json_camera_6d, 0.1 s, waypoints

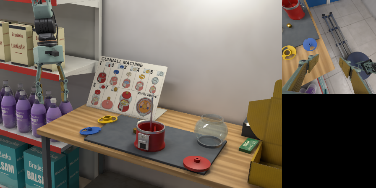R -413 19 1752, 9 99 6, -85 10 -51, 93. Camera 789, 4 -94 -33
{"arm": {"position": [-0.413, 0.019, 1.752], "rotation": [0.518, 0.005, -0.855, -0.851, 0.104, -0.515], "gripper": 0.093}}

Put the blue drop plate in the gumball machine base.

{"arm": {"position": [-0.395, 0.034, 1.749], "rotation": [0.672, -0.133, -0.729, -0.709, 0.167, -0.685], "gripper": 0.084}}
